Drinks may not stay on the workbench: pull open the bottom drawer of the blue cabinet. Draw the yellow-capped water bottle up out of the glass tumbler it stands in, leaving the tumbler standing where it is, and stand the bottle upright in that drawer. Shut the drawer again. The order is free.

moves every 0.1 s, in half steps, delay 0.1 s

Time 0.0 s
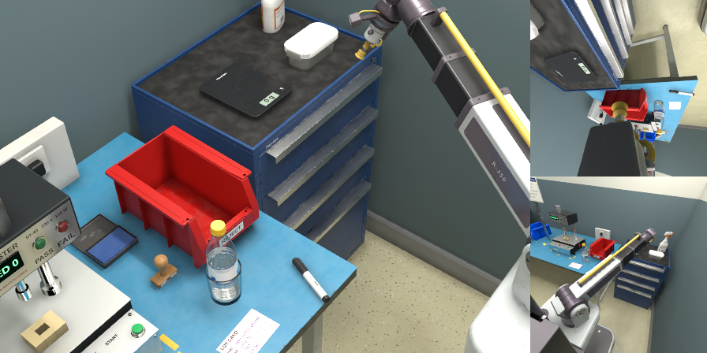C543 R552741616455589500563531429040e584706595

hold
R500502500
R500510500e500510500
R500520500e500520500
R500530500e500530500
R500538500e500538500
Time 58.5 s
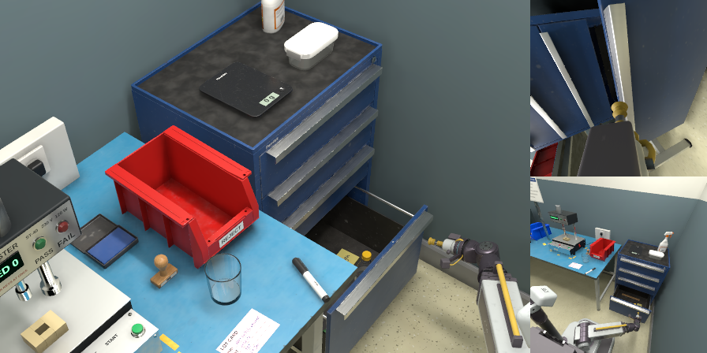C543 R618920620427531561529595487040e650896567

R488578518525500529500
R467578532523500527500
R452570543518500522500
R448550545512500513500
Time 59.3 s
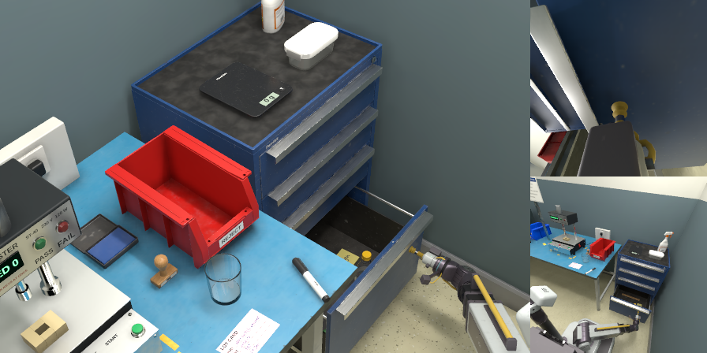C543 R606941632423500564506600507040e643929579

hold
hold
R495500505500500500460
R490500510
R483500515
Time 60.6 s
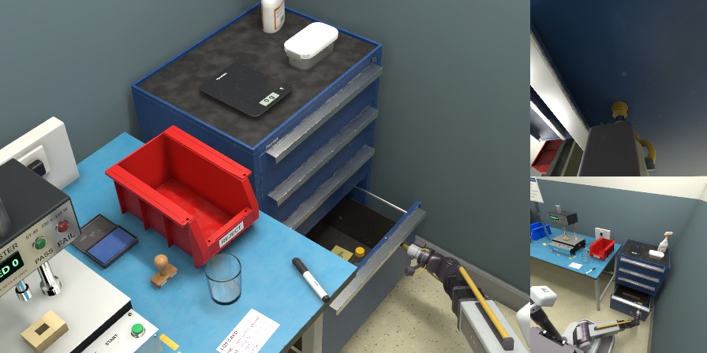C543 R593940643423500564506600507000e630930591

R426500563
R424500564
R424500562
R429500559
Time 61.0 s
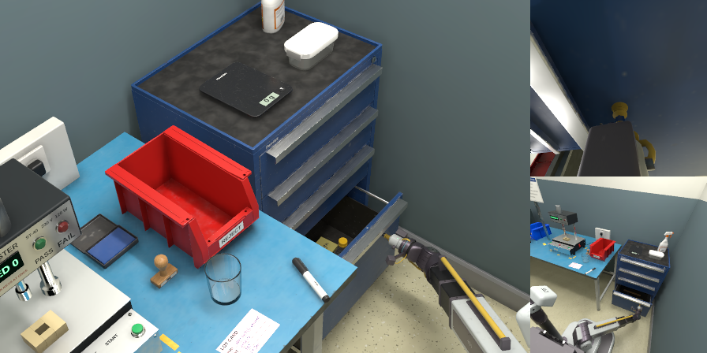C543 R580940653423500564506600507000e621930600

R434500554
R443500548
R453500540
R463500529
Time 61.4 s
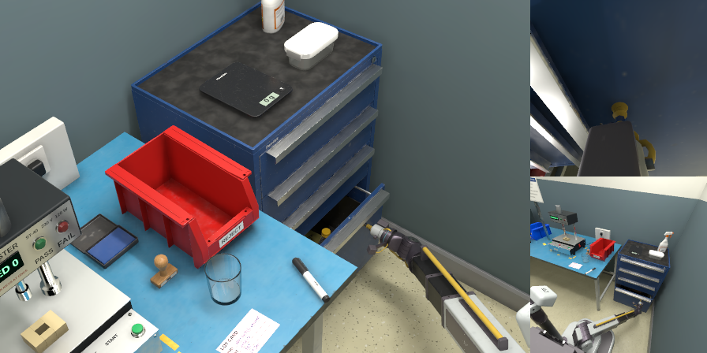C543 R567940664423500564506600507000e609931611

R471500525
R478500518
R483500515
R485500511
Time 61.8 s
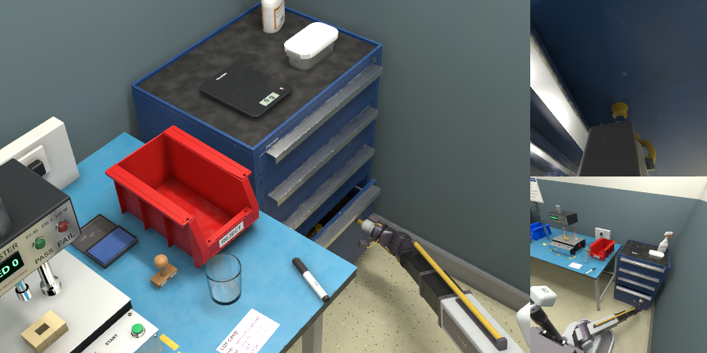C543 R561940669423500564506600507000e604931616

R487500512
R488500510
R490500508
R490500508
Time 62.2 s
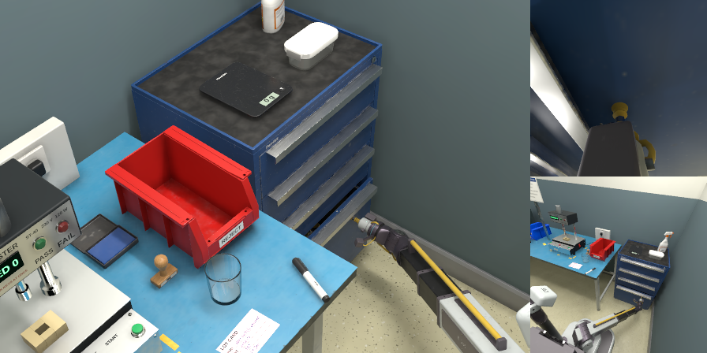C543 R558940671423500564506600507000e602932618

R490500508
R488500510
R488500510
R490500508
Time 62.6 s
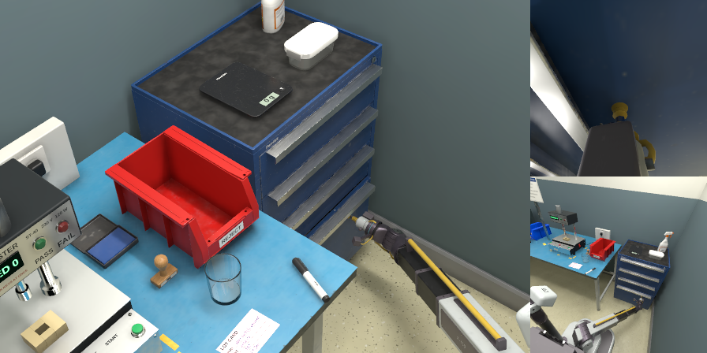C543 R556940673423500564506600507000e599932620

R493500507
R495500503
R496500501
hold
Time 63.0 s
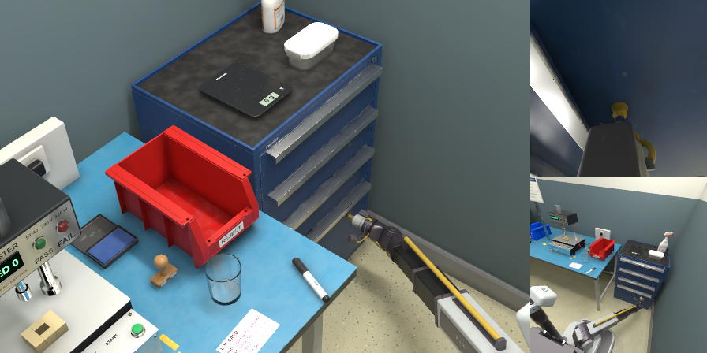C543 R554940675423500564506600507000e597932621

hold
R498500502500500500530
hold
hold
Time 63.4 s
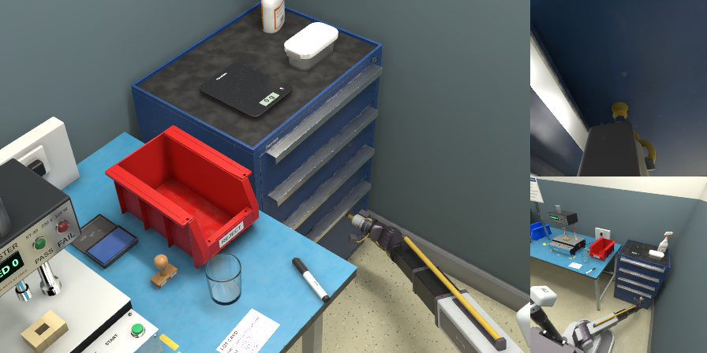C543 R554940675423500564506600507000e597932621

hold
hold
hold
R502500498
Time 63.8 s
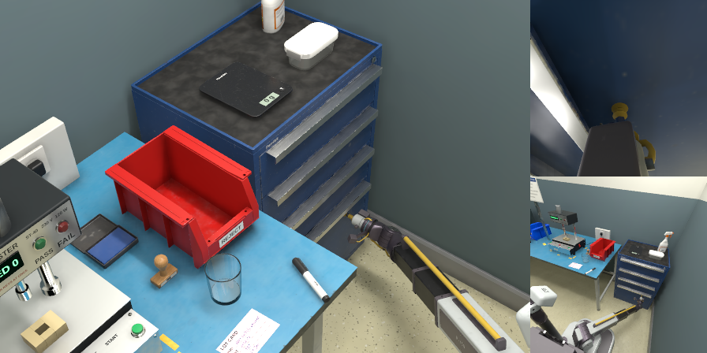C543 R554940675423500564506600507040e597932622

R509500494
R522500482
R537498469
R556494454498500498500
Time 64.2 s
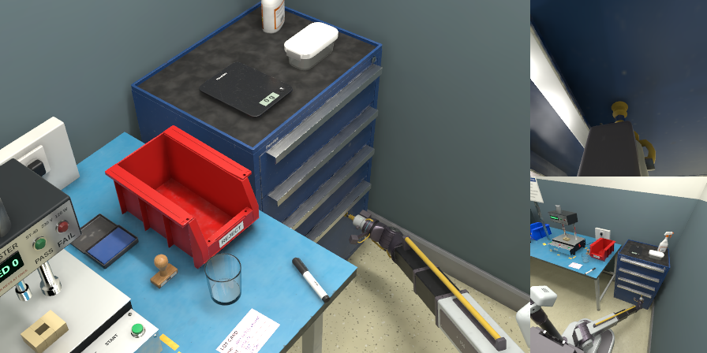C543 R555940674423500564506600507040e599932620

R571488443495500493500
R579476434490500488500
R581466433483500482500
R573458439484500480500
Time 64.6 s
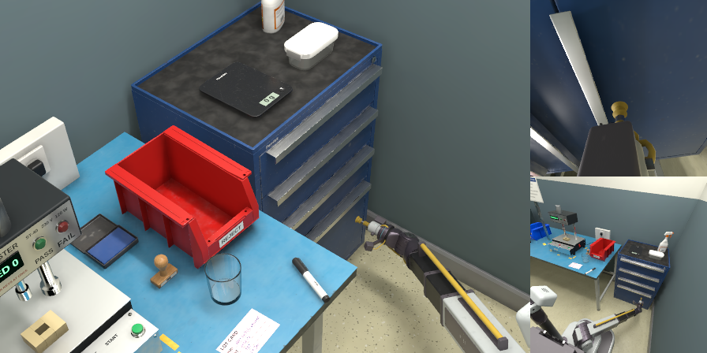C543 R568938663423505564510599504040e610927609

R561458449485500483500
R544462464492500490500
R527472477495500495500
R515482489
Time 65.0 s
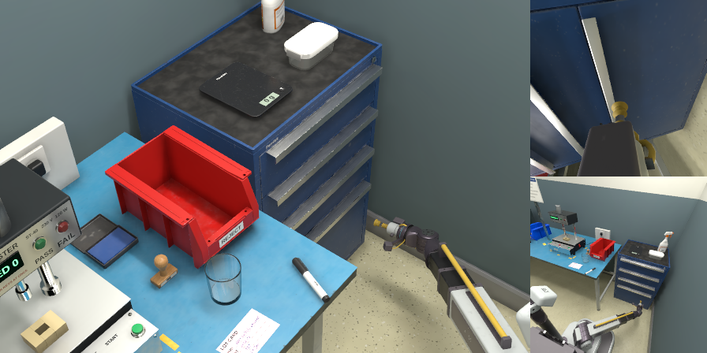C543 R581930653424520562521598494040e621913599

hold
hold
hold
hold
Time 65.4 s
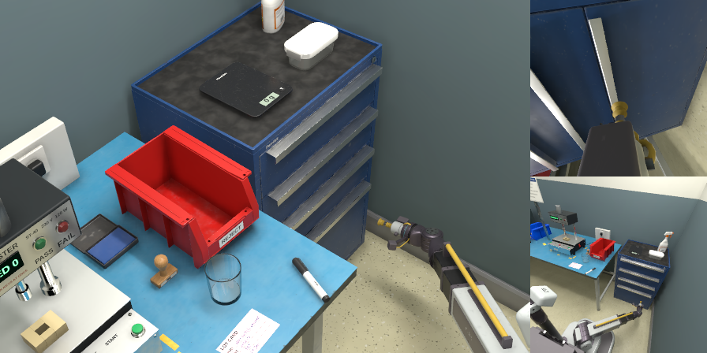C543 R582928651425521562522597493040e622911597

hold
hold
hold
hold
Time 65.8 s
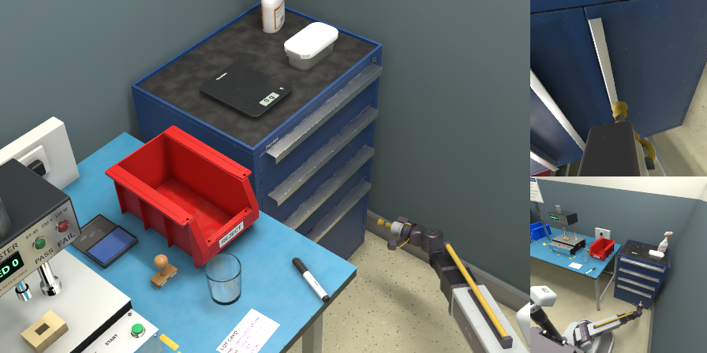C543 R582928651425521562521597493040e622911597

hold
hold
hold
hold
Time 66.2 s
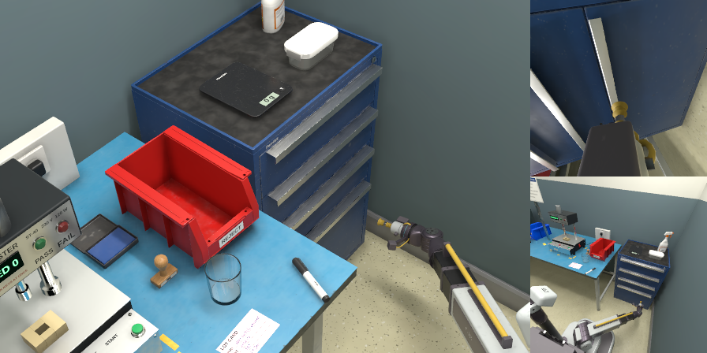C543 R582928651425521562521597493040e622911597

done
